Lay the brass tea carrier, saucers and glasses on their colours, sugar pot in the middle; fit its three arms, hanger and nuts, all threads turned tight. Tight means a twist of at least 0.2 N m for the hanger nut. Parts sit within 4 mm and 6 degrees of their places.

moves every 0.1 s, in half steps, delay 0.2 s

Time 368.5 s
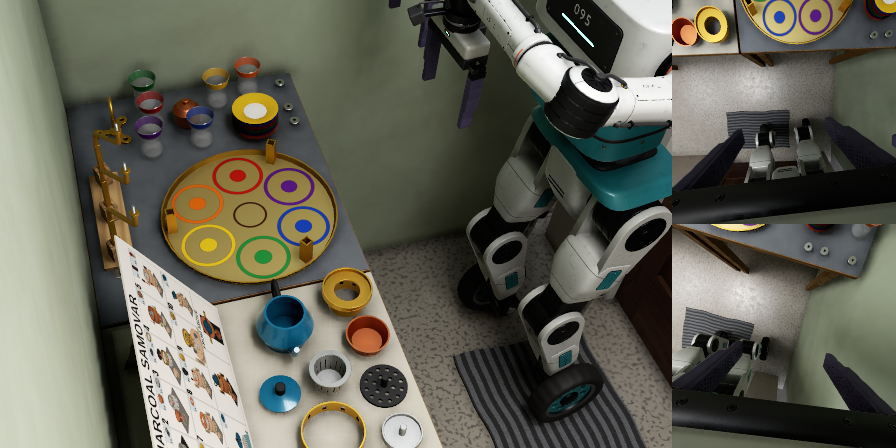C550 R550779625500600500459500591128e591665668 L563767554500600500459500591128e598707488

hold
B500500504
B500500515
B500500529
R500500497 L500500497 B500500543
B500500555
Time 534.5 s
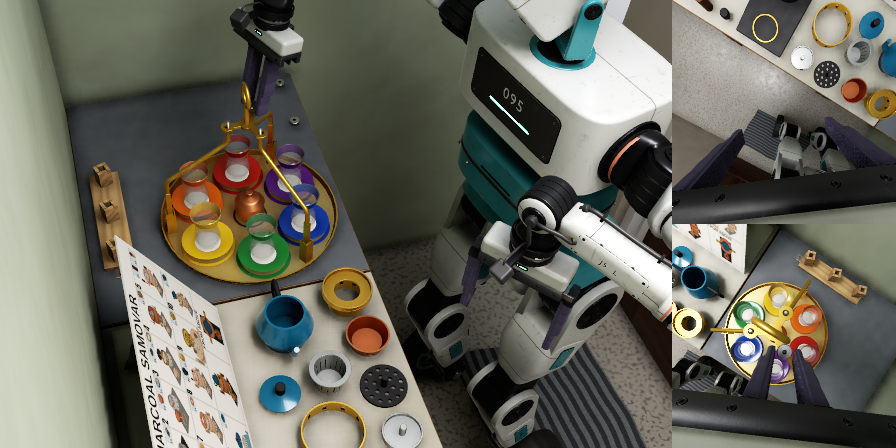C550 R474772548485597483425500567028e515717627 L579775438500600500416500554128e638719394

R496500502501384501500
R496498499500384503500
R496500499500384500500
R496500499500408500472
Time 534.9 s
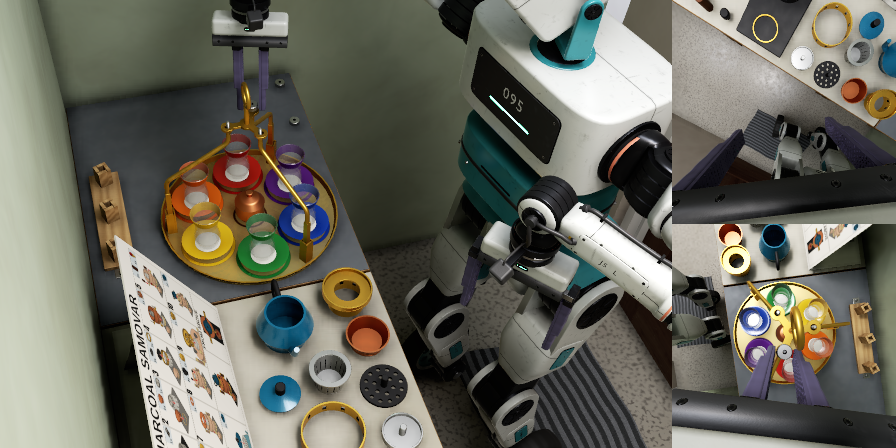C550 R473772548503597477401500487028e514717626 L579775438500600500416500554128e638719394

R499500499499450501500
R500500500500482503500
hold
R500500500500500500500
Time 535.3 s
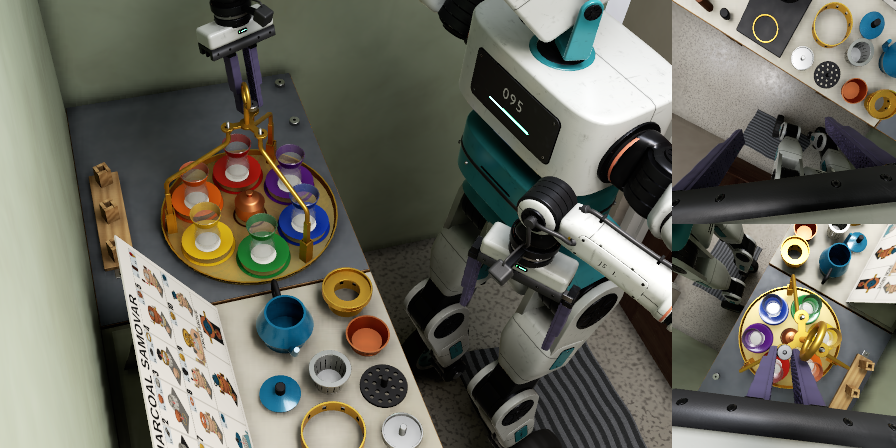C550 R473772548515597482422500437022e509715619 L579775438500600500416500554128e638719394

hold
hold
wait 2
R501500501500548500500e515500519
R503500503500598500500
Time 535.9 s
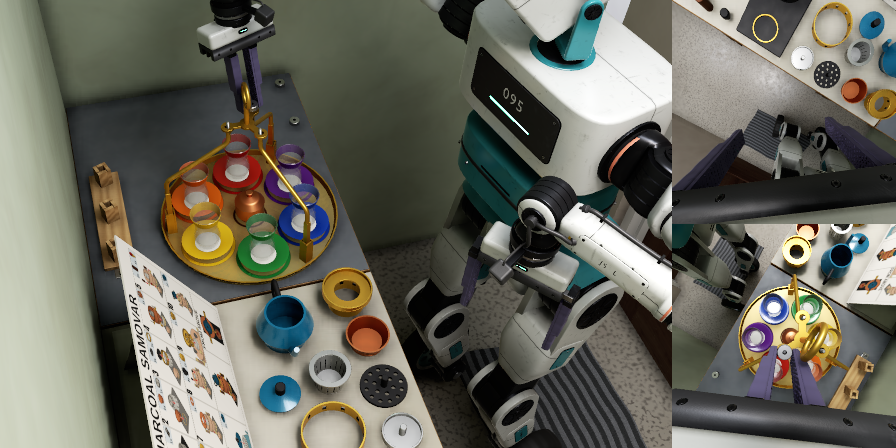C550 R473772548515597482423500436022e509715619 L579775438500600500416500554128e638719394

R506500503500616500500
R506502500500616500500
R504502498501614499500
R504500498500612497500e507496507
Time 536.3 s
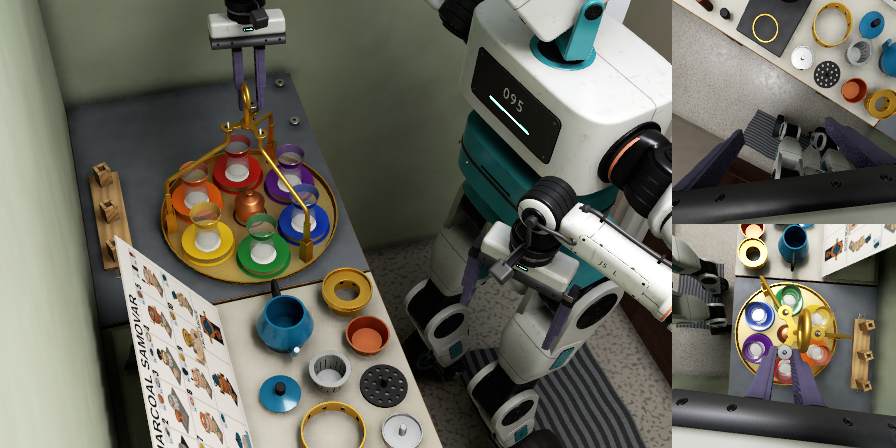C550 R474772548502597477401500489022e514717626 L579775438500600500416500554128e638719394

R504500498499612499500
R503500497500612500500
R501502496499612499500e482468472
R501502496499610499510
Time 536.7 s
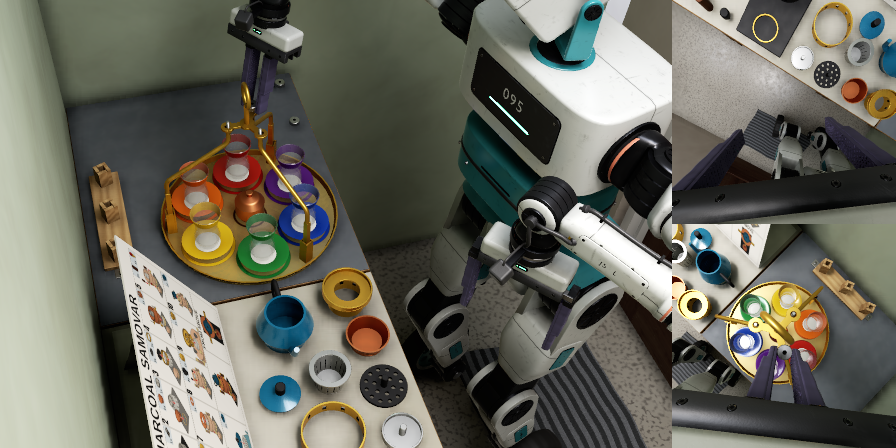C550 R474772548484597483426500567022e515717628 L579775438500600500416500554128e638719394

R503500497499580499506
R501500499499538499500
R500500500499480499500
R500500503499426499500
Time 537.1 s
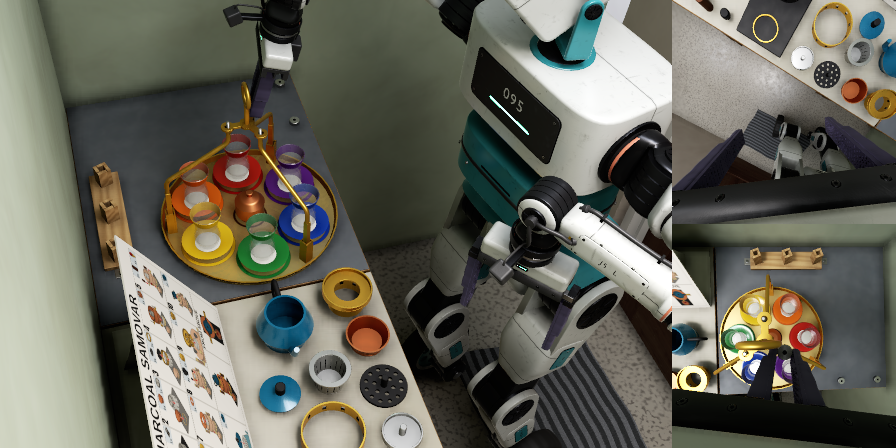C550 R475772547477597499491499600022e511710621 L579775438500600500416500554128e638719394

R499500504499396499500
R497500506500390500500
R497500503499388501500e516516521
R496500502500388500500
